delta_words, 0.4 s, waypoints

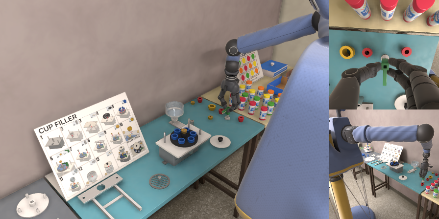R 353 882 1477, 0 100 0, 69 0 -73, 12, tips 0 -16 176, 15 19 178, -15 17 178. Base. Camera 961, -1 52 86, 100 1 0

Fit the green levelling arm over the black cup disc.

R left 12 up 69 near 18 tipaway 0 close 12t500510496i500490497m500491497
